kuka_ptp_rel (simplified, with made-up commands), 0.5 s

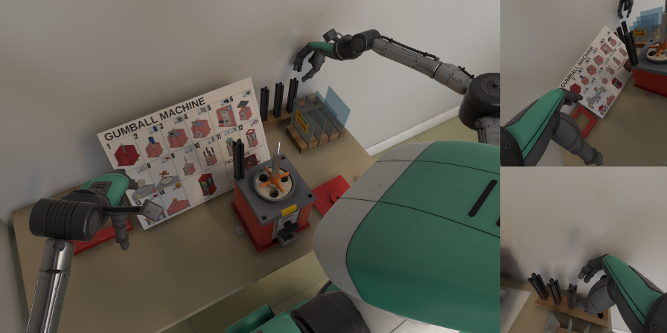R joints 106 54 -106 67 111 -36 25, 703 -311 188, 10 49 -87, 98 -18 1, 31, tips 15 24 124, 24 70 125, 7 70 125, -10 40 66, -22 40 59. L joints 120 91 -85 125 97 -74 11, 431 300 316, 0 0 -100, -91 42 0, 96, tips 15 16 121, 21 -108 123, 4 -110 123, -13 -111 119, -28 -108 100. Torso joints 205. Base. Camera 58 255 925, 48 -29 -83, -50 -86 1

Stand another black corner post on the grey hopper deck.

R: PTP_REL {A1 -2.27, A2 -1.31, A3 1.16, A4 -1.27, A5 1.25, A6 0.63, A7 -2.61}
R: GRIP(31.2)
